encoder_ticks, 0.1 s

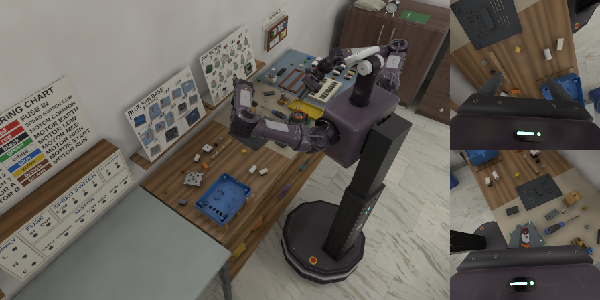R joints 113 69 -118 119 -44 22 69, 457 -143 235, 13 63 -76, 98 -21 0, 14. L joints 126 50 -127 104 -77 20 33, 480 279 238, 0 0 -100, -96 27 0, 96. Torso joints 760. Base. Camera -436 1002 1440, 54 -37 -76, -61 -79 -6
3333,2837,709,3403,1553,2296,2831,14,3482,2618,604,3228,1173,2271,2420,96,760,0,0,2048

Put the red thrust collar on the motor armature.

3325,2809,702,3361,1541,2357,2750,0,3482,2618,604,3229,1173,2271,2420,96,760,0,0,2048
